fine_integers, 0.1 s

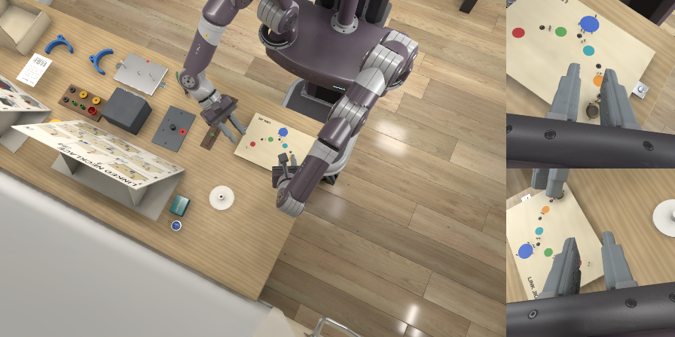R 456 -149 930, 28 70 -65, 93 -38 0, 27. L 450 16 871, -69 -33 -65, -43 90 0, 25. Base. Camera 848 157 2109, -25 -17 -95, -42 91 -5
45613,-14912,93013,-20708,-13950,-9482,2703,44961,1583,87109,4973,-22287,2365,2524,0,0,0

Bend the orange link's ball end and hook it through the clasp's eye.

45450,-15165,93043,-20698,-13941,-9493,2703,44805,1332,87245,4970,-22300,2350,2524,-1594,-4480,308
